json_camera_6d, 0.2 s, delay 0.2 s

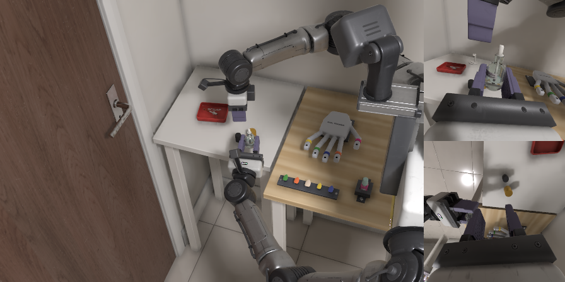R 82 -87 1630, 11 65 75, 8 -76 65, 42. L 113 2 1632, 19 -87 46, 97 10 -22, 31. Base. Camera 2131, -11 -65 -75
{"right": {"position": [0.082, -0.087, 1.630], "rotation": [-0.991, 0.012, 0.131, 0.076, -0.760, 0.646], "gripper": 0.042}, "left": {"position": [0.113, 0.002, 1.632], "rotation": [-0.148, -0.484, -0.862, 0.971, 0.096, -0.221], "gripper": 0.031}, "base": [0.000, 0.000, 0.000]}

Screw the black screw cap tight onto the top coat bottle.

{"right": {"position": [0.079, -0.054, 1.727], "rotation": [-0.992, 0.011, 0.129, 0.075, -0.761, 0.644], "gripper": 0.042}, "left": {"position": [0.112, 0.002, 1.632], "rotation": [-0.147, -0.484, -0.863, 0.971, 0.097, -0.220], "gripper": 0.000}, "base": [0.000, 0.000, 0.000]}
